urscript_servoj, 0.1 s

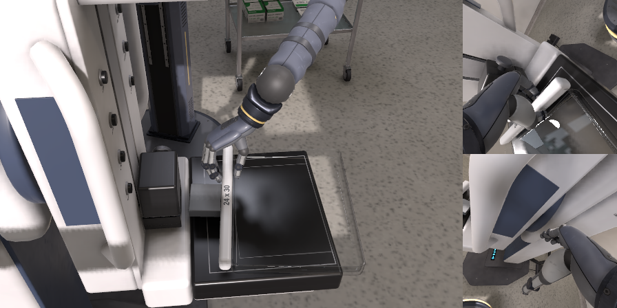R joints 119 8 -93 109 -99 89 -78, 436 71 311, 0 0 -100, 100 0 0, 96, tips 15 -12 123, 21 106 124, 4 106 125, -13 107 122, -28 104 102. L joints 40 75 -56 93 107 -50 -81, 500 400 39, 27 13 -95, -23 97 7, 20, tips 10 -26 124, 16 -61 125, 3 -61 125, -12 -60 121, -28 -59 109. Torso joints 571. Camera 1144 591 723, -70 -20 -68, -27 96 0
servoj([2.0719, 0.1436, -1.6222, 1.9103, -1.7295, 1.5512, -1.3699]) # right
rq_move(0) # right
set_thumb([0.015, -0.012, 0.123]) # right
set_index([0.021, 0.106, 0.124]) # right
set_middle([0.004, 0.106, 0.125]) # right
set_ring([-0.013, 0.107, 0.122]) # right
set_little([-0.028, 0.104, 0.102]) # right
servoj([0.7025, 1.3176, -0.9715, 1.6270, 1.8633, -0.8698, -1.4174]) # left
rq_move(203) # left
set_thumb([0.010, -0.026, 0.124]) # left
set_index([0.016, -0.061, 0.125]) # left
set_middle([0.003, -0.061, 0.125]) # left
set_ring([-0.012, -0.060, 0.121]) # left
set_little([-0.028, -0.059, 0.109]) # left
set_torso([0.571])

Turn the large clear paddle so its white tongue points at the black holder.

servoj([2.0727, 0.1447, -1.6215, 1.9121, -1.7292, 1.5517, -1.3689]) # right
servoj([0.6972, 1.3120, -0.9675, 1.6372, 1.8715, -0.8526, -1.4259]) # left
rq_move(244) # left
set_thumb([0.011, -0.069, 0.104]) # left
set_index([0.019, -0.035, 0.112]) # left
set_middle([0.005, -0.049, 0.119]) # left
set_ring([-0.011, -0.053, 0.119]) # left
